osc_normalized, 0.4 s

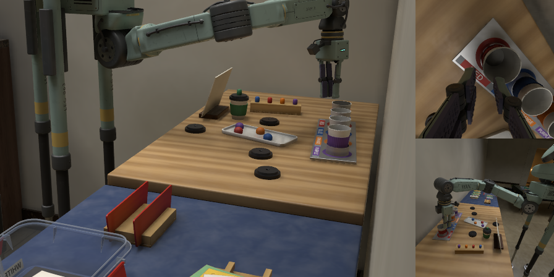R 802 191 104, 8 -7 -99, 75 -66 11, 23. Base. Camera 917 -1405 445, -28 91 -30, 95 30 3

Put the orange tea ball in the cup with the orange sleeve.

[-0.376, -0.379, -0.020, 0.034, 0.047, 0.405, 0.48, 0.000, 0.000, 0.000]
